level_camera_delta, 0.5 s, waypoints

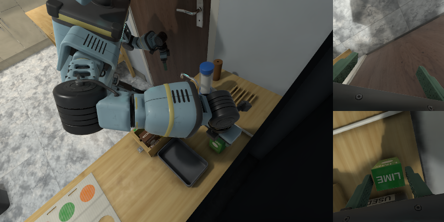R 111 525 244, 13 98 12, 65 0 -76, 61. L -125 768 1001, 0 100 0, -3 0 100, 110. Base. Camera 1399, -12 81 58, 99 15 0

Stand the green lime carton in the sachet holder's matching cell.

R500508501500500500497 L500500500 B500500500
